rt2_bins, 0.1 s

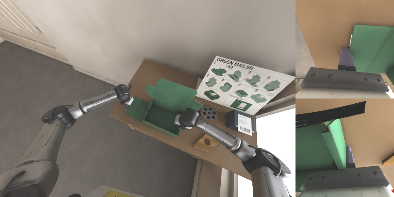R 406 -166 26, 0 1 -100, -21 -98 -1, 9. L 492 219 13, 3 -1 -100, -29 -96 0, 0. Base. Head 12 63. Camera 223 13 691, 45 9 -89, 20 -98 0

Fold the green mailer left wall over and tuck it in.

0 128 128 128 128 128 128 237 127 127 133 123 116 127 254 128 128 128 128 128
